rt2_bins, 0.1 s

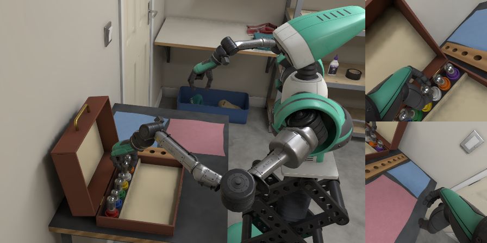R 424 -253 181, 0 0 -100, 99 14 0, 36, tips 15 21 124, 24 72 125, 6 72 125, -10 40 66, -22 39 60. L 611 231 81, 1 -1 -100, -98 19 -2, 19, tips 15 -28 124, 24 -62 125, 6 -62 125, -10 -43 56, -22 -42 51. Base. Camera 273 1226 931, 12 -84 -53, -98 -18 6

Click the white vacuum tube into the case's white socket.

0 128 128 128 128 128 128 158 128 128 128 128 128 128 128 128 128 128 128 128 128 128 128 128 128 128 128 128 128 244 129 128 127 128 128 128 128 128 128 128 128 128 128 128 128 128 128 128
